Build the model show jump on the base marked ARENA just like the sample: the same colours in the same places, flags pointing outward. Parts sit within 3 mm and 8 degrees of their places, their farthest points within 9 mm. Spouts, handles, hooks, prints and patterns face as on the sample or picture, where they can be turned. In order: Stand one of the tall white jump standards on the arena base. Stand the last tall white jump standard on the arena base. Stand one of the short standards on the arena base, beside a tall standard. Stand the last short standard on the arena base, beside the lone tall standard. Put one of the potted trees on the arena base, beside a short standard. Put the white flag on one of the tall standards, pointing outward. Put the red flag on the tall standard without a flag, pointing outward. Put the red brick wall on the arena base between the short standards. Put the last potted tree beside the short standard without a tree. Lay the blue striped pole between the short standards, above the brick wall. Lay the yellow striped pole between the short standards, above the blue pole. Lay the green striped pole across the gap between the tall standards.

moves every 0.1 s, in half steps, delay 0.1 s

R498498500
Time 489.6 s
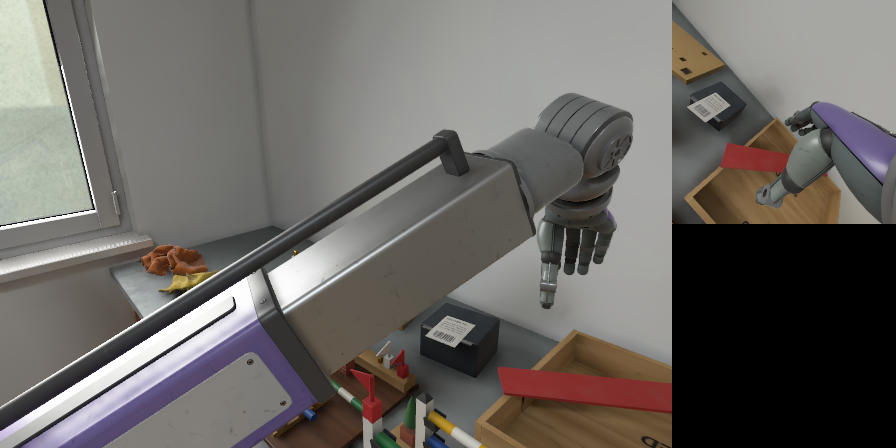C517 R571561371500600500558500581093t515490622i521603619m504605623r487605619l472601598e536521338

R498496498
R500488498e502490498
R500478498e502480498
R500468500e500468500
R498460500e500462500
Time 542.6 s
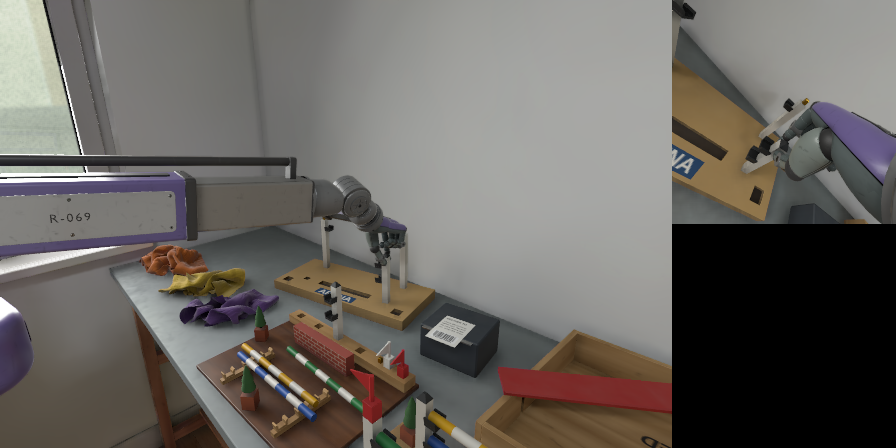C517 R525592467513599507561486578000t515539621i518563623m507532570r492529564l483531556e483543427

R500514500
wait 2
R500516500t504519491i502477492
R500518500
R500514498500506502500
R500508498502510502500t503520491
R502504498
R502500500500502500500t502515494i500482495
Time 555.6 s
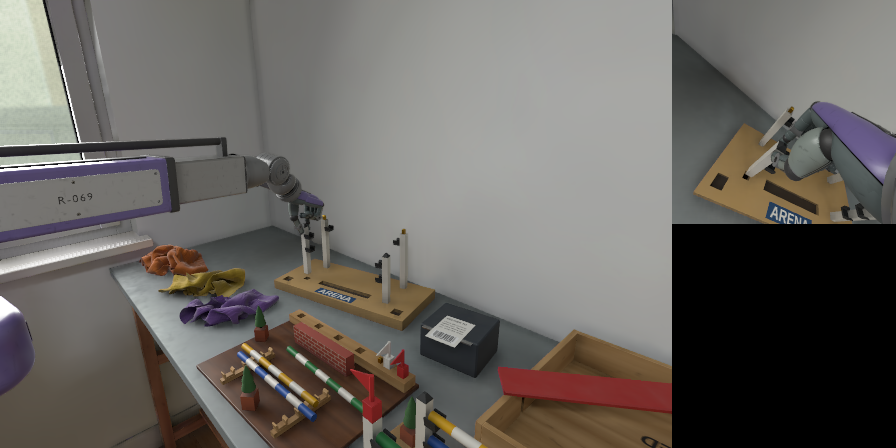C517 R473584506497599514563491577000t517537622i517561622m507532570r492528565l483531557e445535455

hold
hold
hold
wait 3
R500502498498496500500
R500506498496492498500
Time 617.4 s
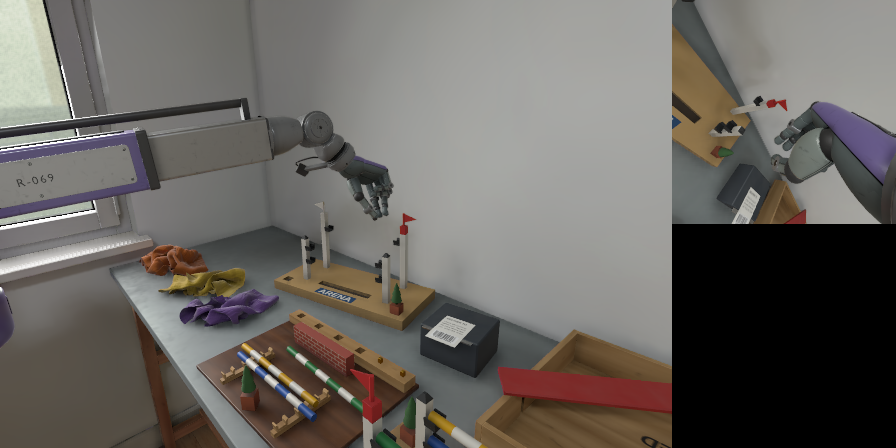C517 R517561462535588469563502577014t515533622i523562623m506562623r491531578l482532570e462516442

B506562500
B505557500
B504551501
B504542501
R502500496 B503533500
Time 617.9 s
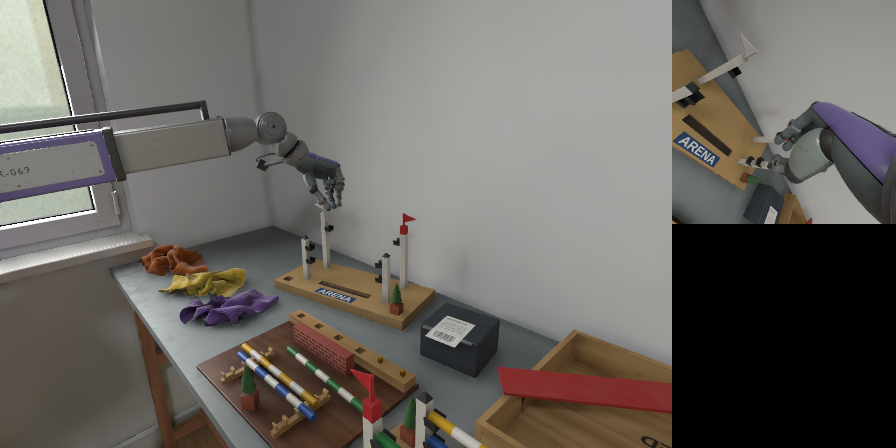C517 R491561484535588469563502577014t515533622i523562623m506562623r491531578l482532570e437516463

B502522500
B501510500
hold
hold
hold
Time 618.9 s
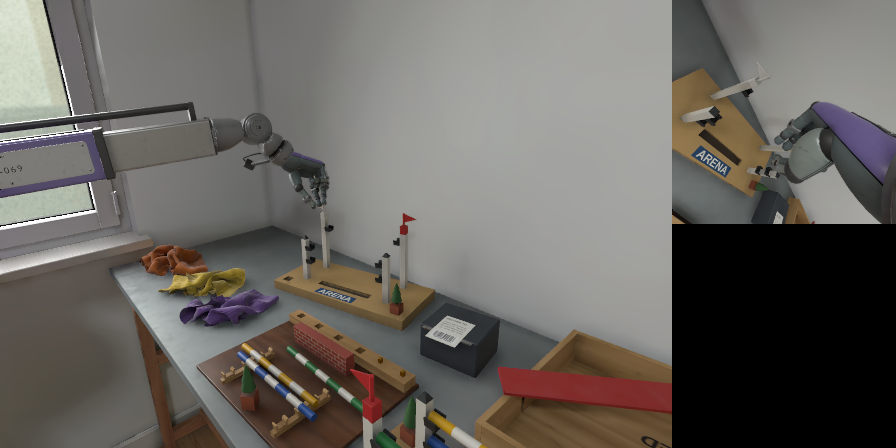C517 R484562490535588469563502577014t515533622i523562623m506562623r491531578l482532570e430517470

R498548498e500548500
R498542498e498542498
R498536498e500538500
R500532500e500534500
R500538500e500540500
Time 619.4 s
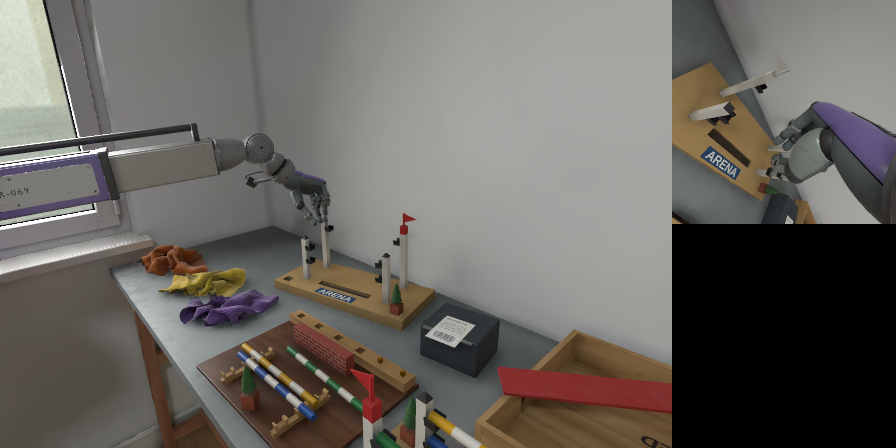C517 R484573490535588469563502577014t515533622i523562623m506562623r491531578l482532570e430528470

R498542498e500544500
R498538498e498540500
R500534498e500536500
R500526498e500530500
R498512498
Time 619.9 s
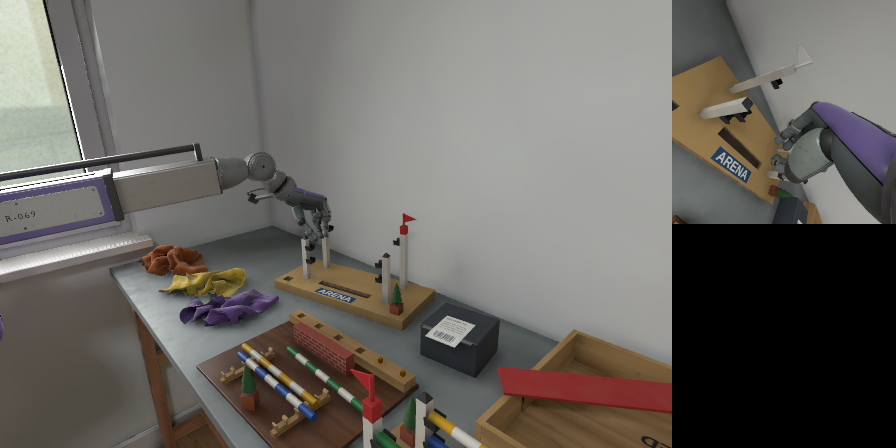C517 R484584490535588469563502577014t515533622i523562623m506562623r491531578l482532570e430539470

hold
hold
hold
hold
R501498480502502502500t500498500i500501500m500501499
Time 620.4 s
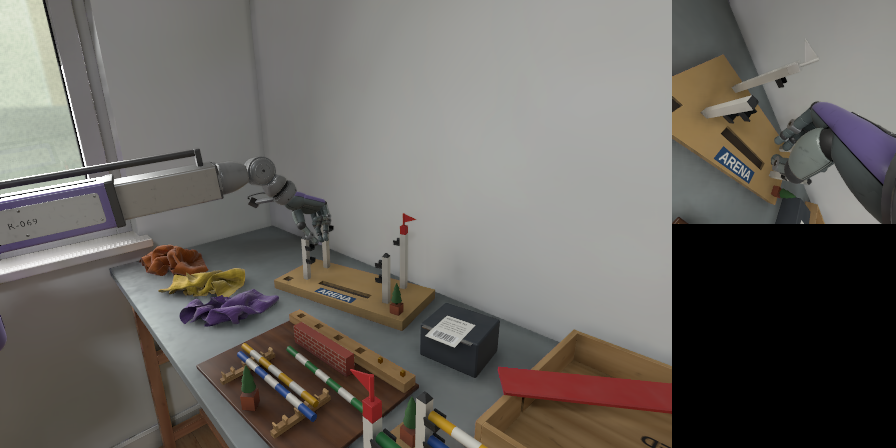C517 R484586490535588469563502577014t515533622i523562623m506562623r491531578l482532570e429541470

R504498456506502506500t500495500i500505500m500505499
R504498432509502510500t500492500i500508500m500508500
R505498414511504511500t500491500i500509500m500509500
R507496403513506511500
R506496399513506513500
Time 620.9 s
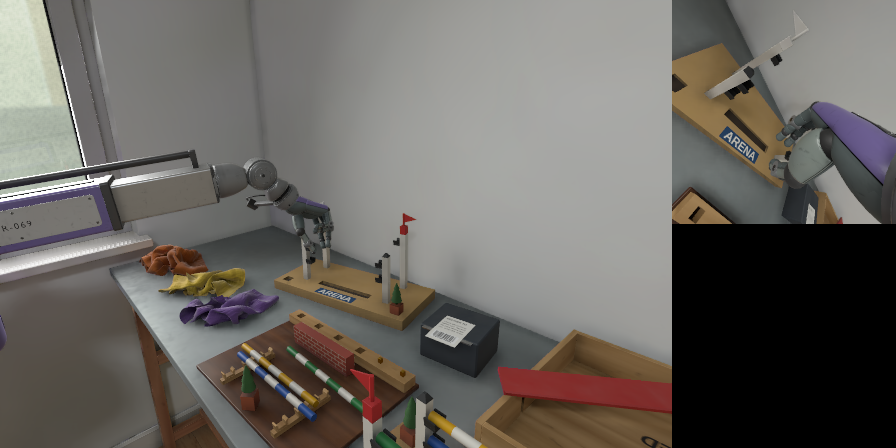C517 R485586475528593474565501576031t515525622i523570623m506571623r491531578l482532570e432540457

R506500397513506513500
R506504397513506513500
R506510397513504513500
R507518401513504513500
R507530403513506513500
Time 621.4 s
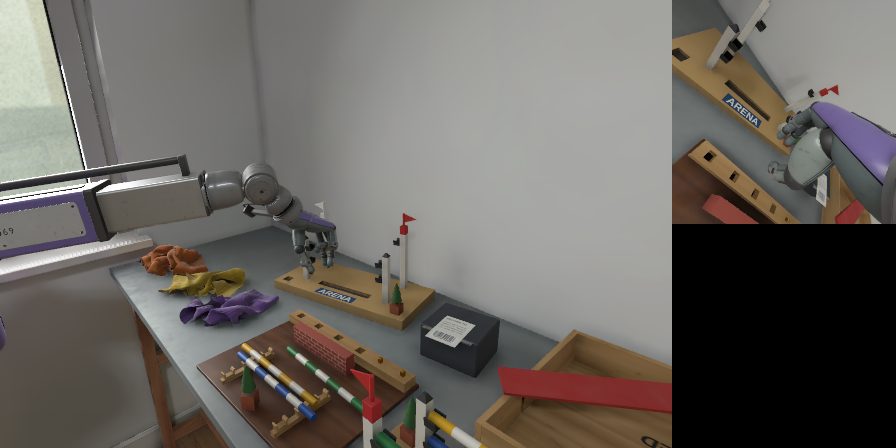C517 R486587449516598485568500573035t515523622i523572623m506572623r491531578l482532570e437539431

R505540408513506513500
R503550416513506513500
R504556424513506513500
R503550438511504511500
R499540454506502508500
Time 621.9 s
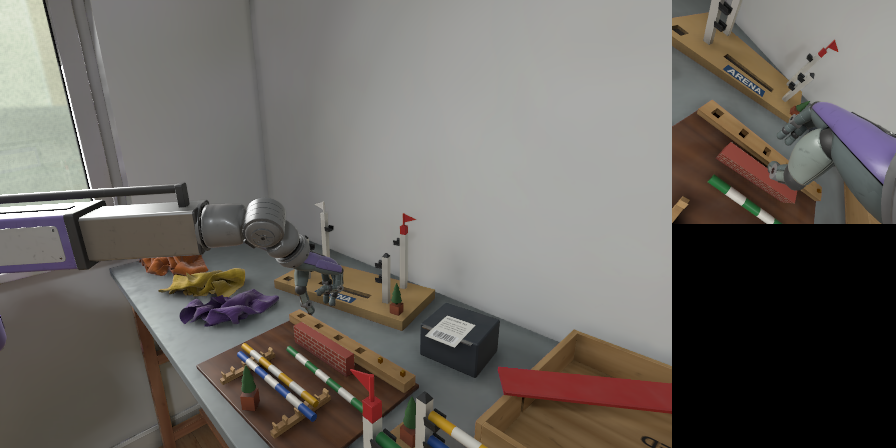C517 R487600427503600497572500569035t515523622i523572623m506572623r491531578l482532570e442549407

R498526472502502504500
R499512488502502502500
R500502498
hold
hold
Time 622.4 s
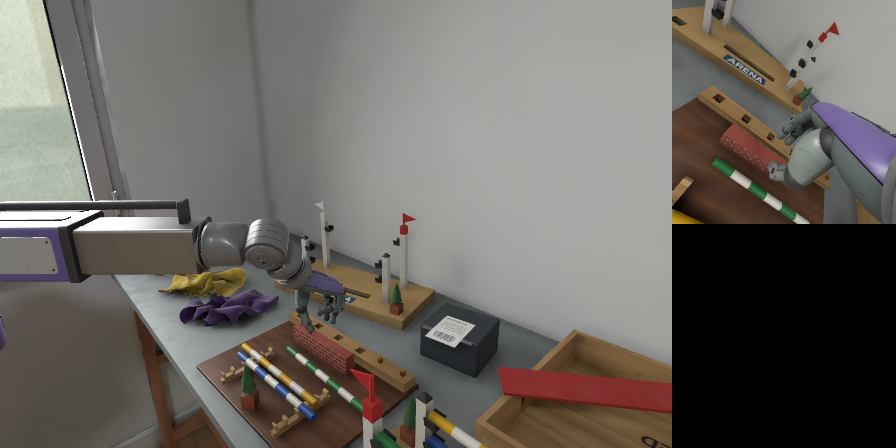C517 R487605421500600500573500568035t515523622i523572623m506572623r491531578l482532570e444554400

R498498500
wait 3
R500512500
R502526500498500500500
R502534502
R500534502
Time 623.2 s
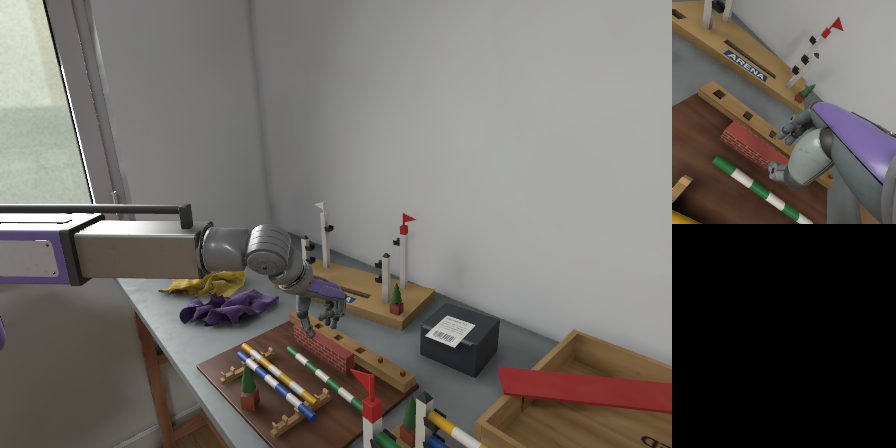C517 R487609421500600499573500568035t515523622i523572623m506572623r491531578l482532570e444556400

R498532500
R498528500t500503500m500499500
R498518500t500506500i500496500m500495500
R500508500
Rt500505500m500495500
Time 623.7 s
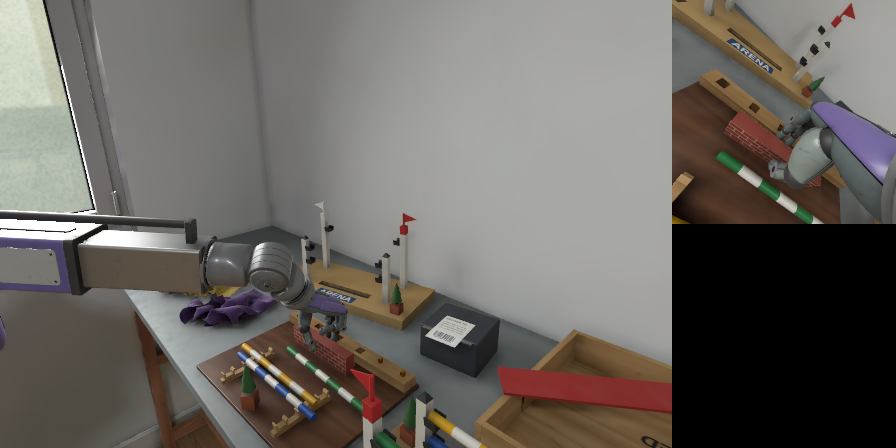C517 R487616421500600499573500568029t515526622i523571623m506570623r491531578l482532570e445563400

Rt500504500i500496500m500495500
Rt500504500m500495500
Rt500505500i500496500m500495500
Rt500499500i500496500m501500500
Rt500499500i500496500m500501500
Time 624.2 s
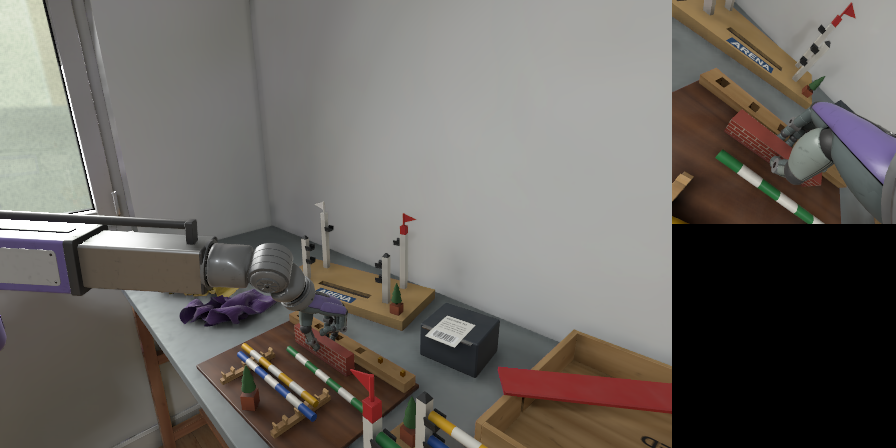C517 R488616421500600499573500568019t515530623i524565623m506564623r491531578l482532570e445563400

Rt500503499i500501500m500498499
Rt501510498i500499500m500495499r500500498l501500499
Rt501514496i499497499m500493498r500499496l501499496
Rt501514495i499494498m500493497l502499496
R498496500m499492497r500499496l502499496
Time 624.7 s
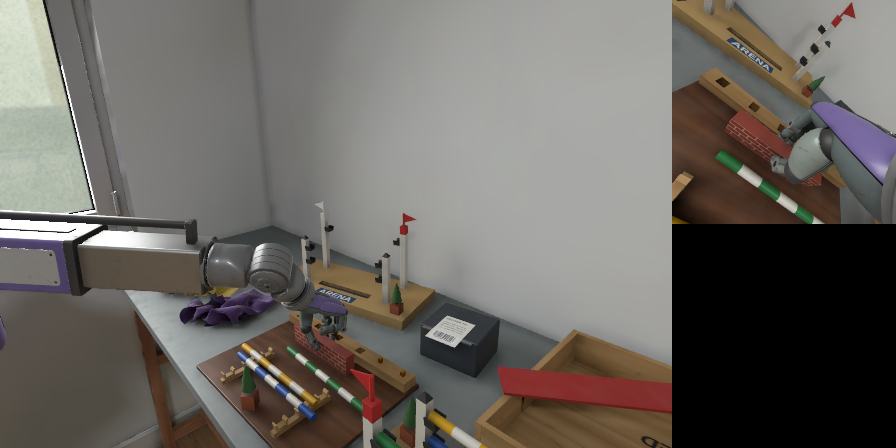C517 R488616421500600499573500568018t515532622i523565623m507564623r491531576l482532568e445563400

R498482500t501513496i499493499m499491497r500499496l502500496
R498468500r500499496l501499496
R498462500m500492497r500499496l501499496
R498464500r500499496l500499496
R500478500
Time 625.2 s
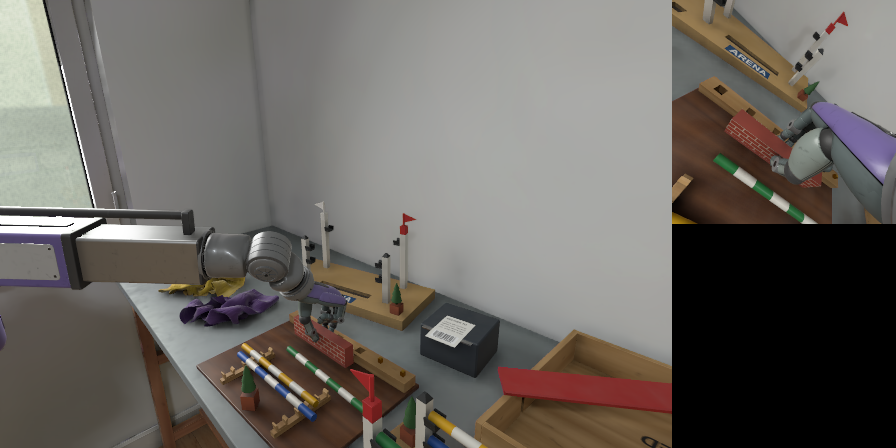C517 R487610421500600499573500568017t515531622i523563623m506563623r492529571l484530561e444559400

R500490500r500499496l500500498
Rr500499496l500501498
hold
R498496504r500500496
R501486520
R504474538500496500500
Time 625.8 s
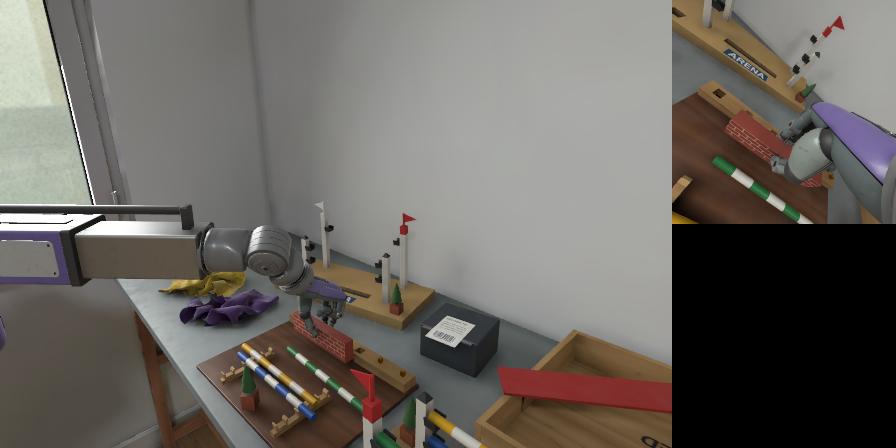C517 R488608422500600499573500568017t515531622i523563623m507563623r492528566l483531557e445557401

R510468564500494500500
R515470585500492500500
R516480599502490500500
R516490605502490500500
R518496607502492500500
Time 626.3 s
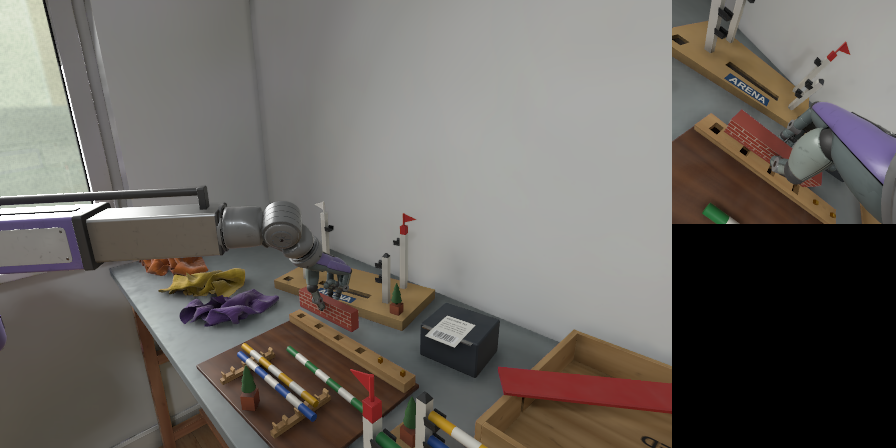C517 R491602439500600499569501573017t515531622i523563623m507563623r492528565l483531557e449551415

R518498605500492500500
R516498605500490500500
R516498607502490500500
R516506605502490498500
R515514597502492498500i500495498r500501497l501500500
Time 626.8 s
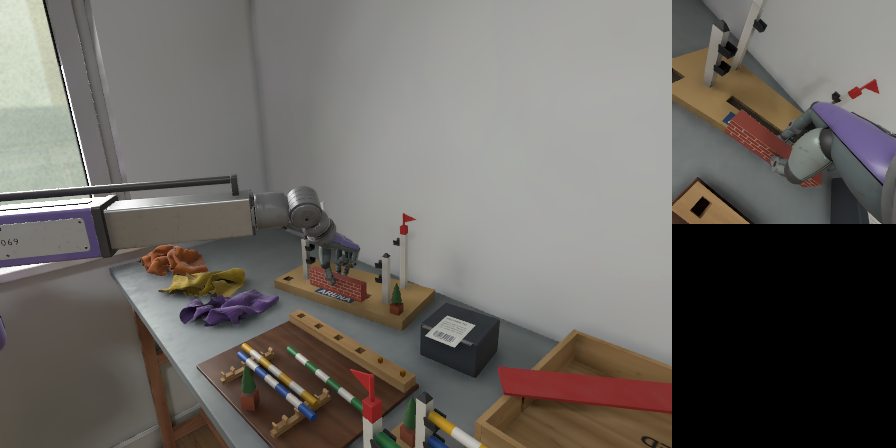C517 R496602468499600499562501578017t515531622i523563623m507563623r492528565l483531557e457551438

R512522579502492500500
R507526560502494500500
R504518534
R501508514
hold
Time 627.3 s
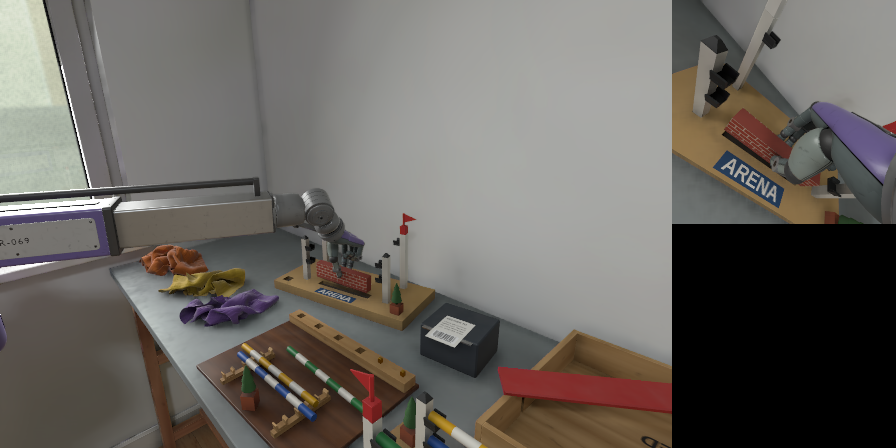C517 R499608487500600500558500582017t515531622i524564622m507563623r492529564l484531556e462556454

R498498500
hold
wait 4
R498502496498498496500
R498508496496496494500
R498510496
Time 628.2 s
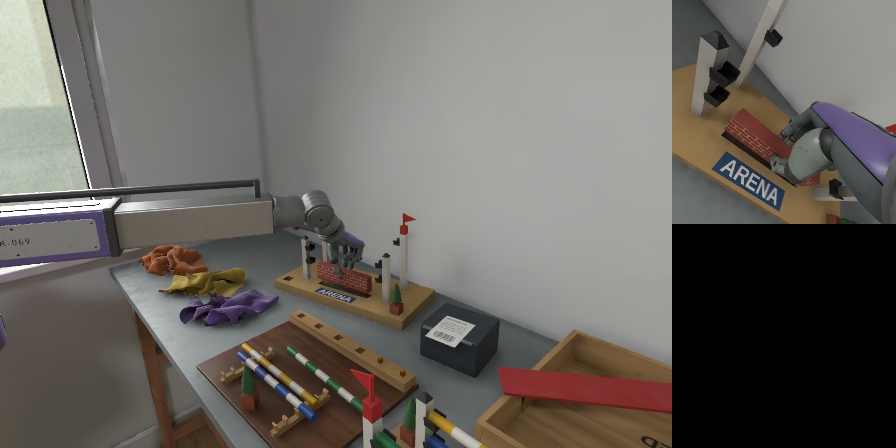C517 R499609487502600499557500582017t515531622i524564622m507563623r492529564l484531556e462557455

R498508498500500498500
R498504498
R498502500i499496499m499492497l500500501
R498504500
R498506500
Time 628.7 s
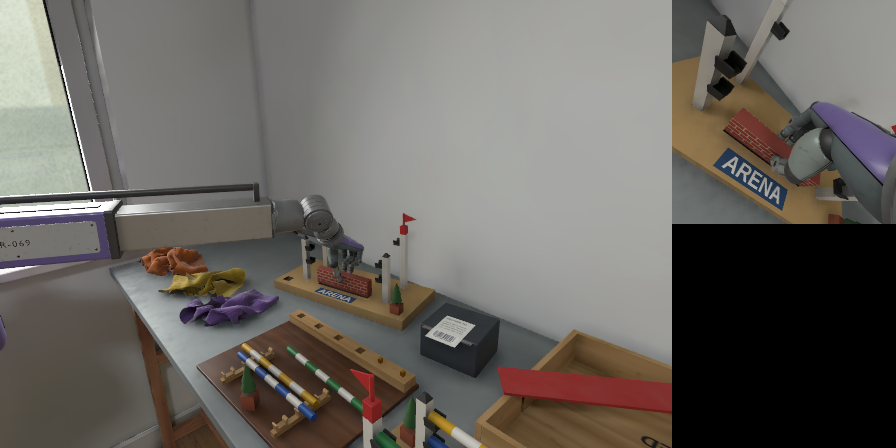C517 R499611487503600499557500582017t515532622i524564622m506563623r492529564l483531556e461559455

R498508498
R498510498
R498508498
R498504500
hold
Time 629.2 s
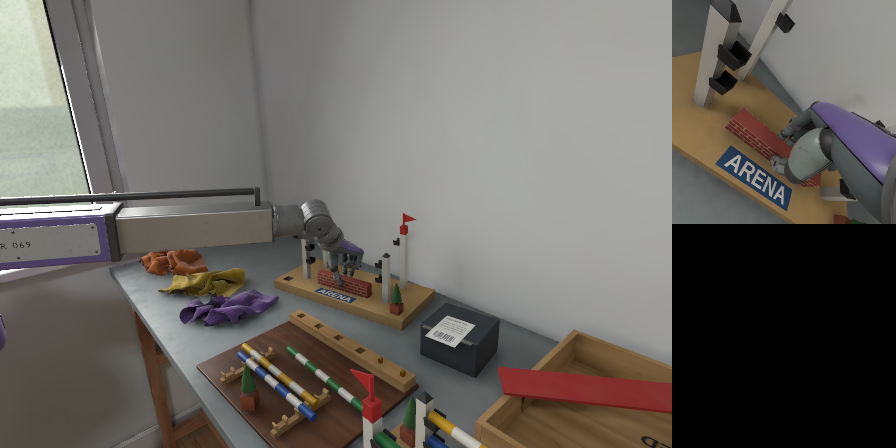C517 R499614487503600499557500582017t515532622i523564622m506563623r492529564l483531556e461562455

R500500498
hold
hold
Rt500510497i500496500m500494498r500500499
Rt500503499i500499500m500498499
Rt500499500i500500499m500501500r499500500l500500499
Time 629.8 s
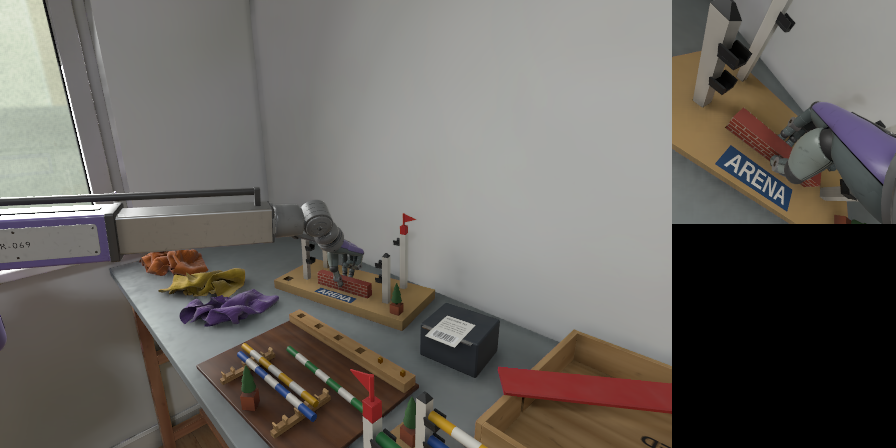C517 R499614487503600499557500582017t515532622i524565623m506564623r492529564l483531556e461562455

Ri500501500r499500500l500500499
R498500500t500499500i500501500r500500499l500500501
Rt500499500i500501500m500501500r501500500l500500501
Rt500497500i500503500m500503500
Rt500493500i500506500m500506500r500500503l500500502
Rt500495499r499501506l500500508
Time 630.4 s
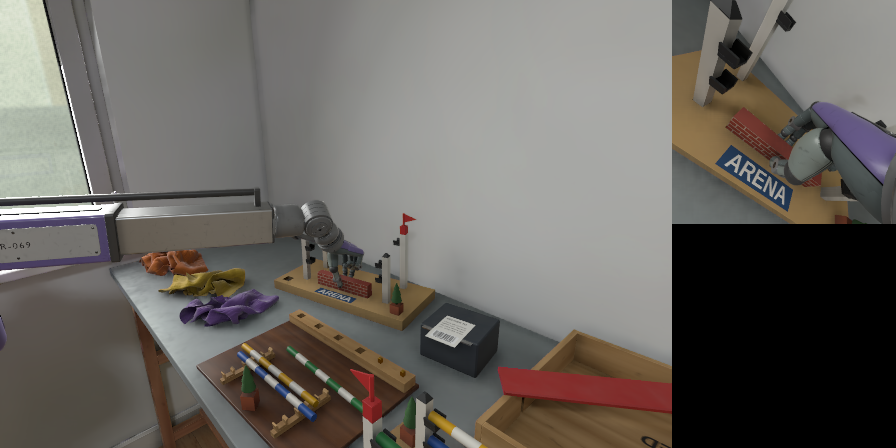C517 R499614487503600499557500582022t515529622i524567623m506566623r492529564l483531556e461562455

Rl500500510
R498494498m500500499
R498480498t500498500i500502500m500501499r500501503l500501506
R500462498i500501500r500501503l500502506
R500450500i500500501m500502500r500501503
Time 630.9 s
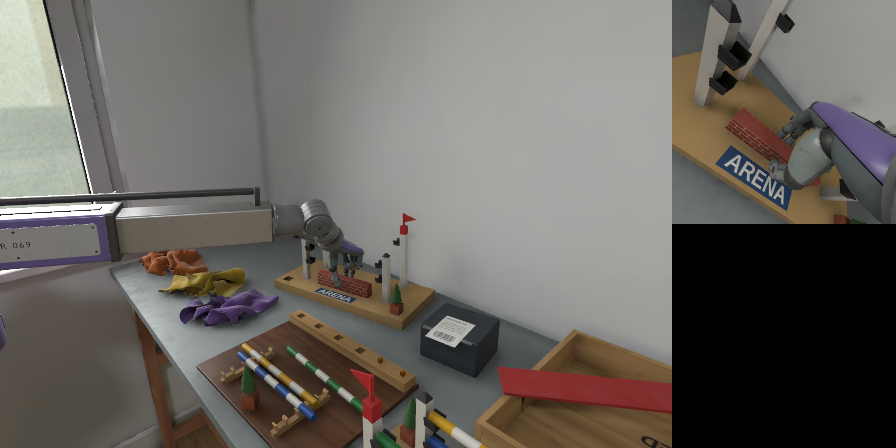C517 R499613487503600499557500582032t515524621i524572623m506571623r492530572l482531565e461561455

R498450500i500499500r499501503l500501502
R498464500r499500502l500500502
R498480498r500500502
hold
Rr500500501
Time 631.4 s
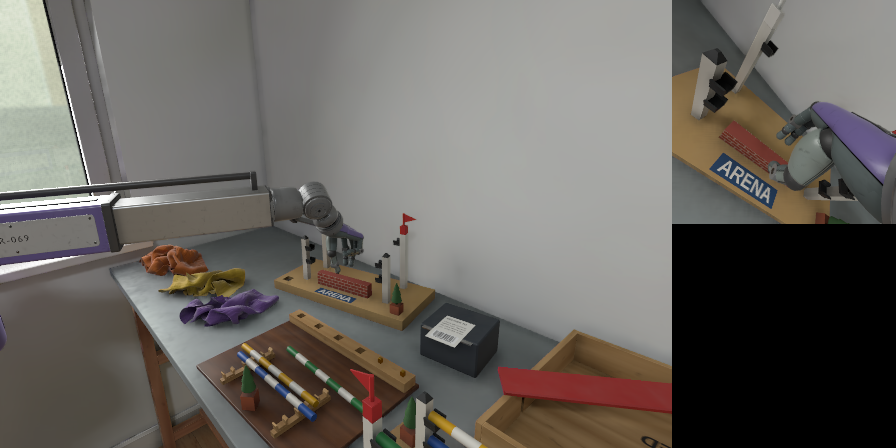C517 R499603487503600499557500582034t515523622i524572623m506572623r491531577l481532570e461553455

hold
hold
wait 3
R491486482500498498500
R482476459
R470474432498496498500
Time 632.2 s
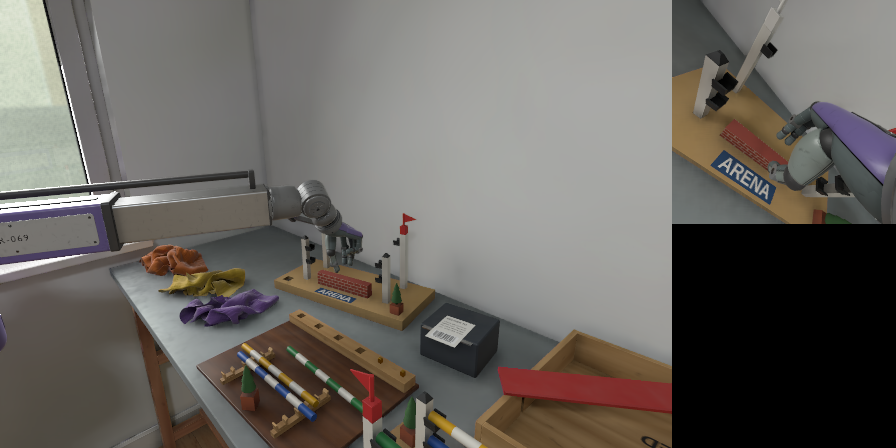C517 R498601485504600499556499583034t515523622i524572623m506572623r491531578l481532571e460552453

R461482412496496496500
R456490402496496496500
R456496400498496496500
R456498396498494496500
R456500398496494496500
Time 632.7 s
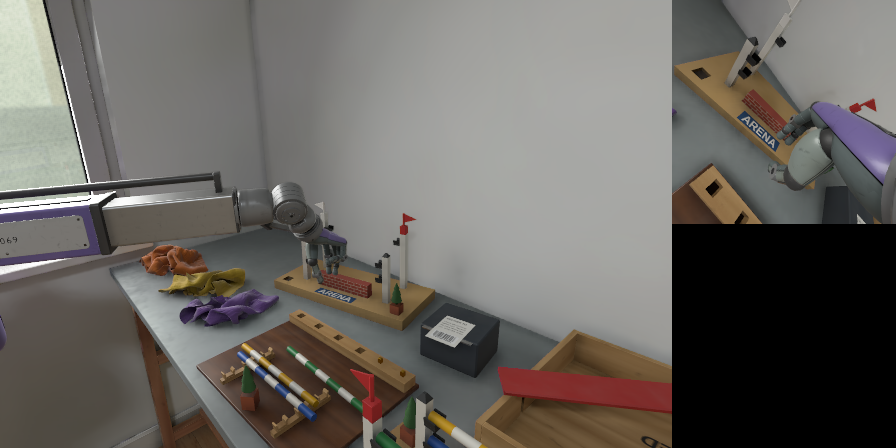C517 R488599461507600497553499585034t515523622i524572623m506572623r491531578l481532571e449549434

R456500398496496496500
R456498398496496496500
R456498396496494496500
R456498398496494496500
R458500398496496496500
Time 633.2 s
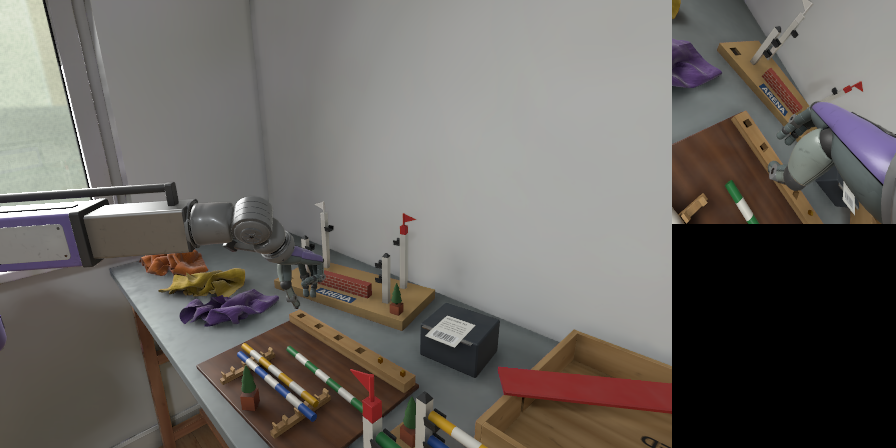C517 R476599434512599494548499587034t515523622i524572623m506572623r491531578l481532571e436549411

R458500398498496496500
R458500398498496498500
R458498396496494498500
R456498398496494496500
R457500404496496496500
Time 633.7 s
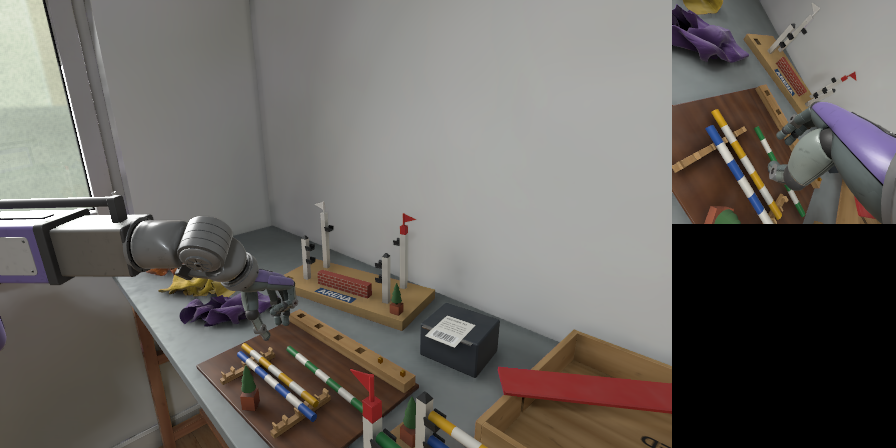C517 R465599406516598493544499590034t515523622i524572623m506572623r491531578l481532571e425549389

R461500418496496498500
R468500436496496498500
R482500459
R491500482
R498498496
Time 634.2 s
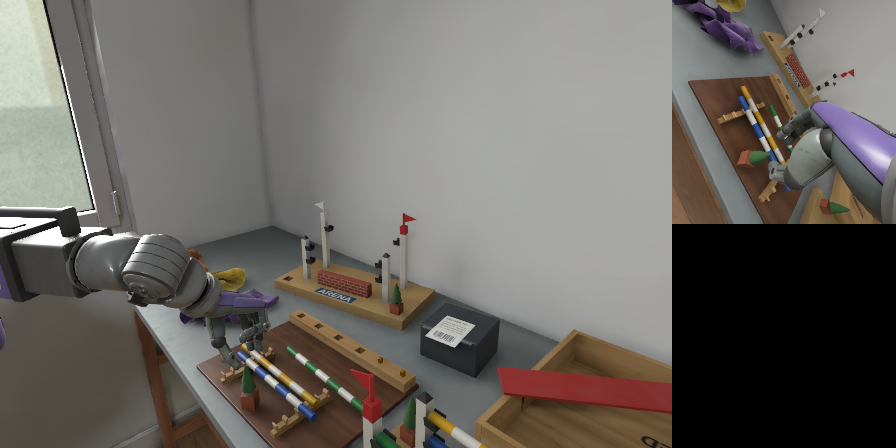C517 R457599389519598491542500591034t515523622i524572623m506572623r491531578l481532571e415549373

hold
hold
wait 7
R500500502
hold
hold
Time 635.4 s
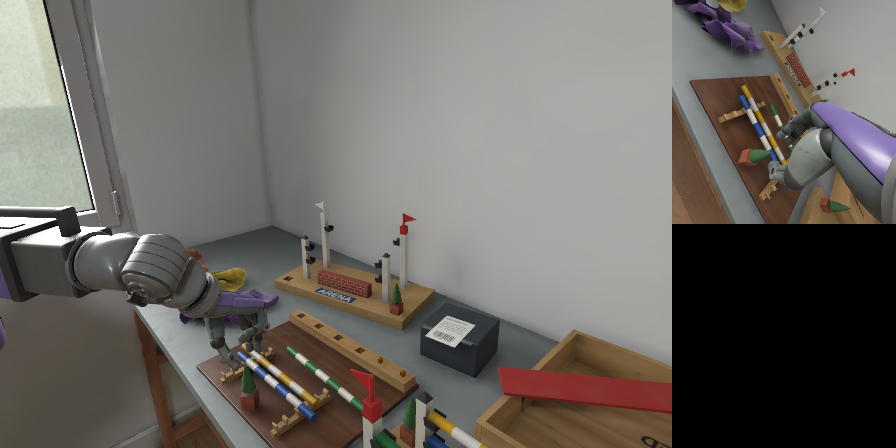C517 R457599389518598491542500591034t515523622i524572623m506572623r491531578l481532571e416549373

hold
R498514500
R498532500
R498540500
R500540500500500498500
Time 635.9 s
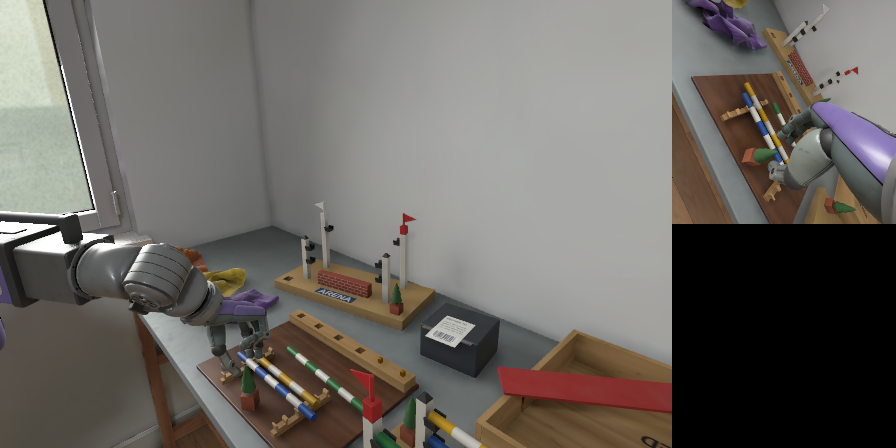C517 R457603389518598491542500591034t515523622i524572623m506572623r491531578l481532571e415552373

R500538500
R498534500t500501500m500499500
R498520500t500505500i500496500m500496500
R498508500
R500502502m500496500
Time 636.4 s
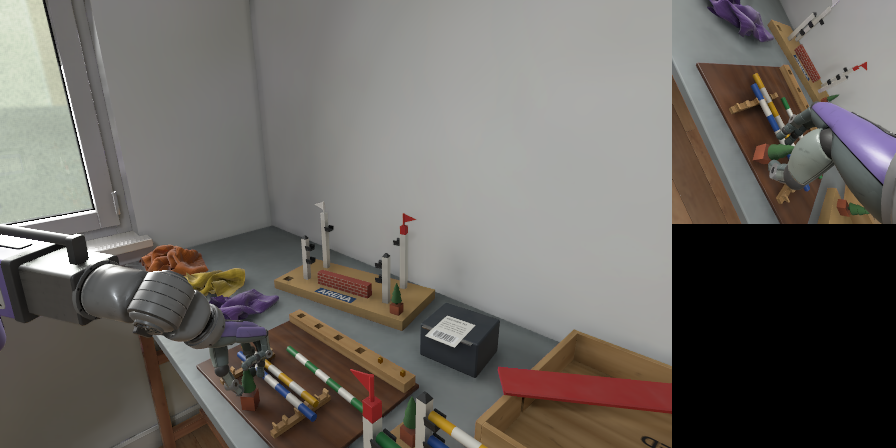C517 R457612389519598491542500591030t515525622i524570623m506570623r491531578l481532571e415560373

Rt500504500i500496500m500496500
Rm500496500
Rt500504500i500496500m500496500
Rt500504500i500496500m500496500
Rt500504500i500496500m500496500
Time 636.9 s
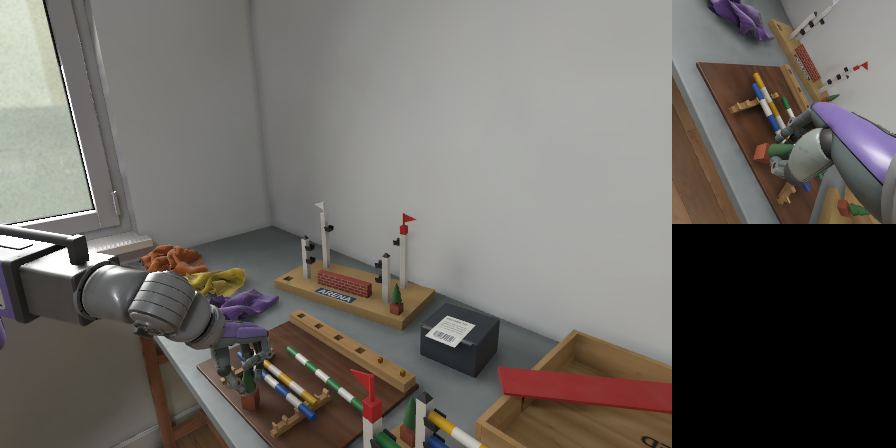C517 R457612389519598491542500591019t515531622i524565623m506564623r491531578l481532571e415560373

Rt500504500i500496499m500496500
Rt500499500i500501500m500496500
Ri500501500m500495500
Rt500505498i499498500m500499499r500500499l501500500
Rt501508498r500499496l502500497
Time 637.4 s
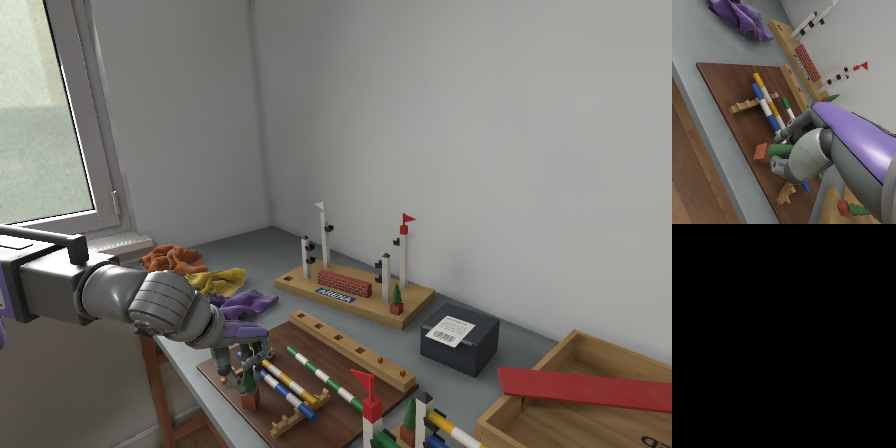C517 R457612389519598491542500591016t515530622i524564623m506559623r491531578l481532571e415560373

Rt500507498m500501499l502499496
R498496500t500505499m500499500r500499496
R498482500i500497499m500497499r500499496l501500497
R500468500r500499496l501500497
R500464500r500499496
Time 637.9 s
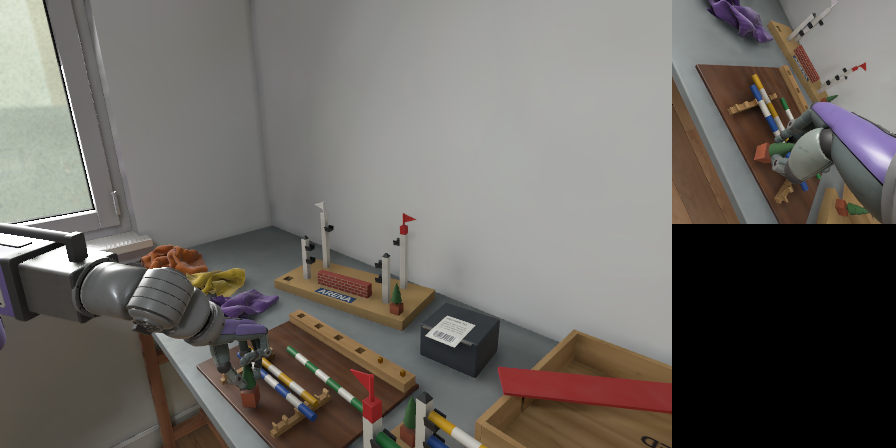C517 R457609389519598491542500591014t515533622i524563623m506561623r492530573l482531566e415559373

R500468500r500500496l501500498
R500478502
R498492502
hold
hold
R501486520500494500500
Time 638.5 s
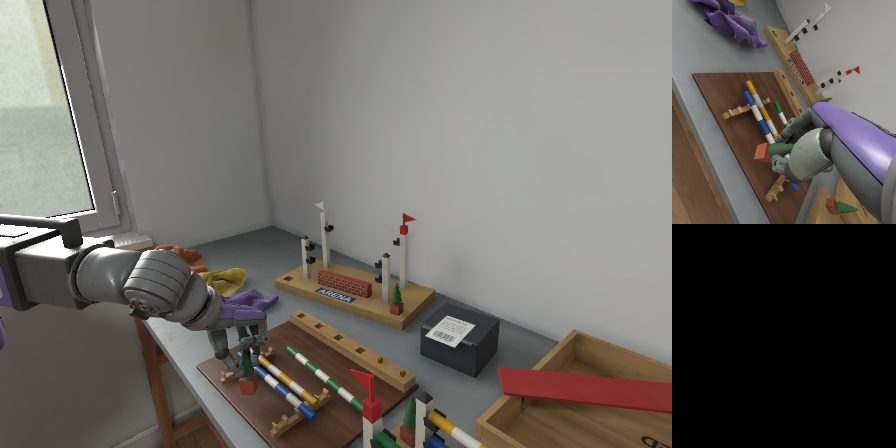C517 R457604389519598491542500591014t515533622i524563623m506561623r492530570l482531563e415554373

R504474544500488500500
R506470572500482500500
R505474592500478500500
R506482606500476500500
R504490610500476500500t502506498r500500498l501500500
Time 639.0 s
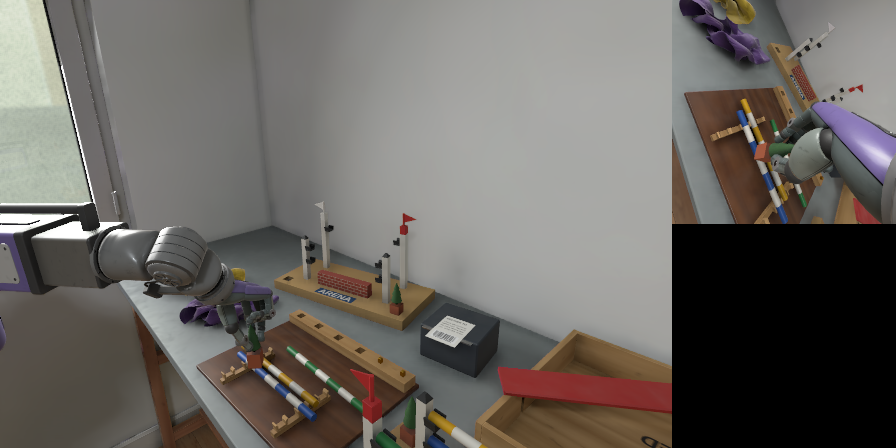C517 R458599403520598493531501595014t515533622i524563623m506561623r492530570l482531563e419549383

R502496612500474500500t502507498i499497500m500497499r500500497l501500499
R500500612502474500500i499496500r500500496l501500498
R498500614502472500500l501500498
R496498612502472500500t500507498i499495499m500496499r500500497
R498498612500472500500r500500497l501500499
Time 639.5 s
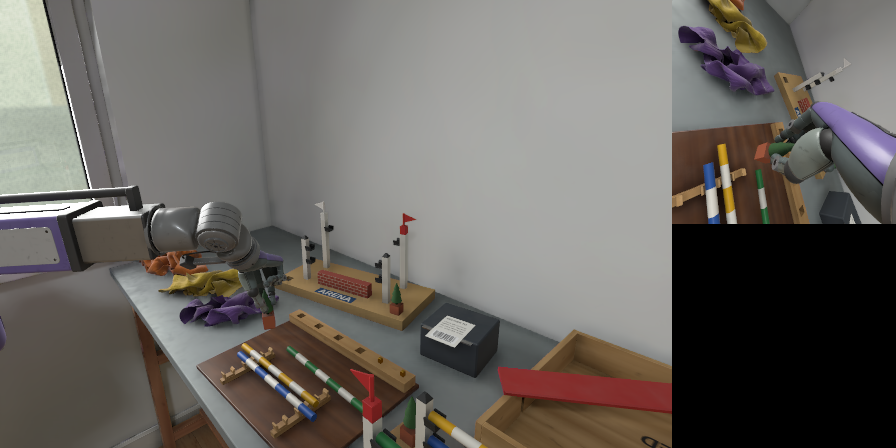C517 R459598432521598497508501600014t516533622i523563623m506561623r492530567l483531560e425548405

R498498610500472500500
R498498612502472500500
R498498610502474500500
R498500610502472500500
R500500608500470500500
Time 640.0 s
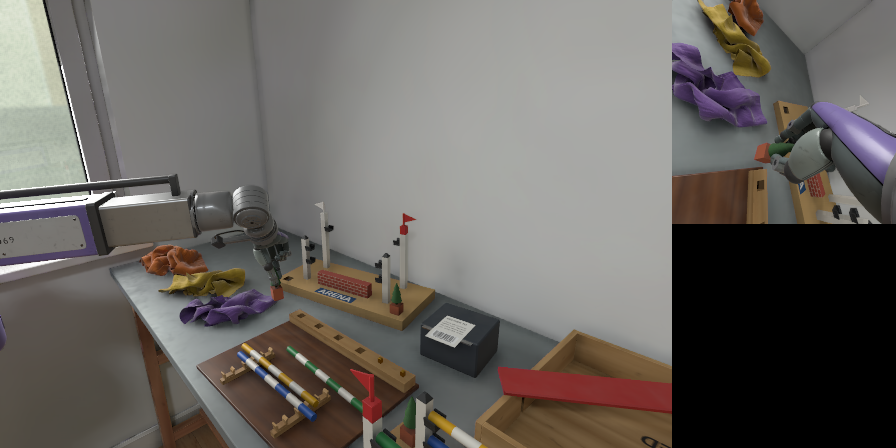C517 R459598462521598502482502598013t516533622i523563623m506560623r492530566l483531559e433548429

R500498610500470500500
R500498610502470500500
R500506608502470500500
R502516604500472500500
R501526584500476500500
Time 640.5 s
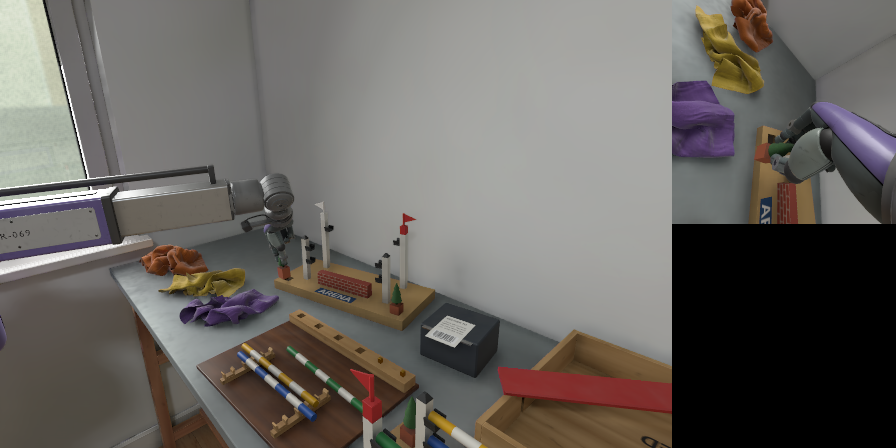C517 R459598492519598507456502590013t516533622i523563623m506560623r492530566l483531559e442548456

R497530562502480500500
R498524534502488500500
R499510514502494500500
Rt499505499i500498500m500498499r499500500l501500501
R498498500r499500501l501500502
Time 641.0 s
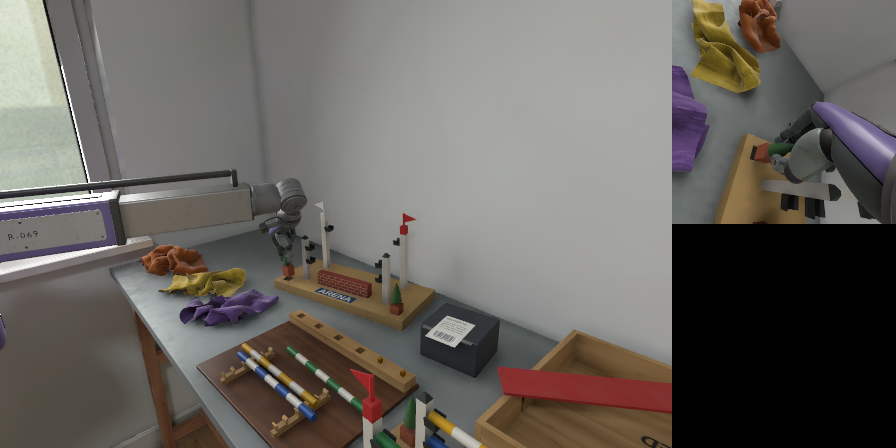C517 R459605507518598510443502582013t516533622i523563623m506560623r492530566l483531559e447554470

Rl501500503
Rr500500501
hold
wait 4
R498498496
hold
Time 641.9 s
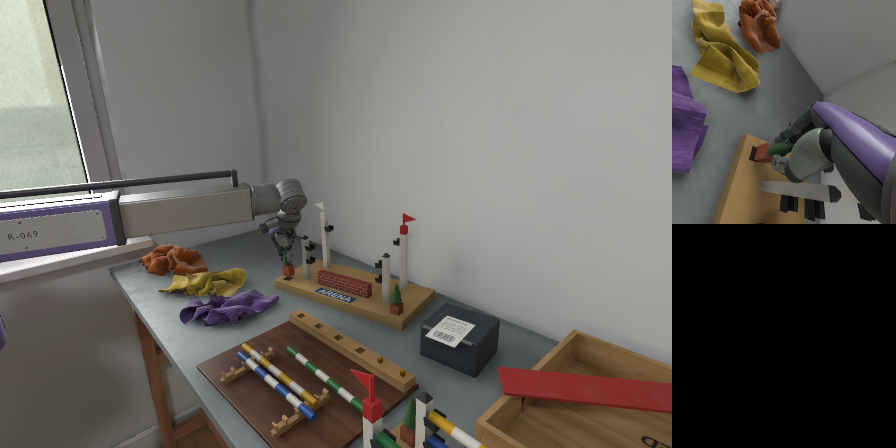C517 R459605507518598511443501582014t515533622i524563623m506561623r492529568l483530561e447554470

Rt501505498r499500500
R500496498
hold
R500498498
R500504500496502504500
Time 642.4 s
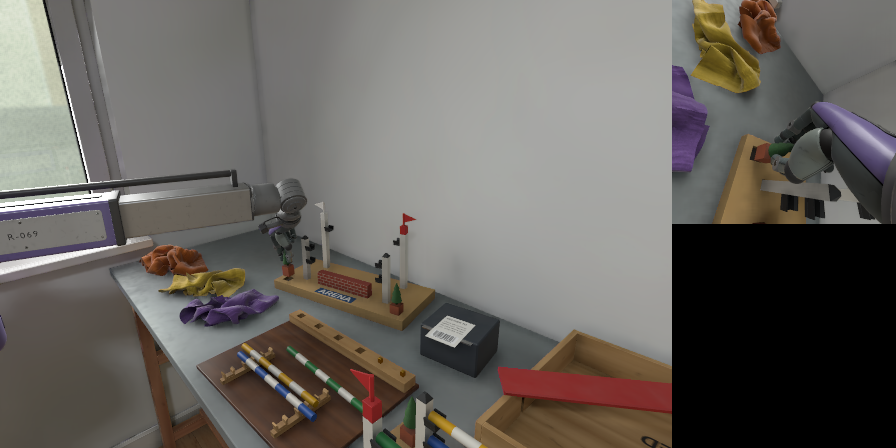C517 R459605506518598511443501582014t515533622i524563623m506561623r492529569l483530561e447554469

R500508502494504508500
R500508502
R500506500498500502500
R498506498
R498508498
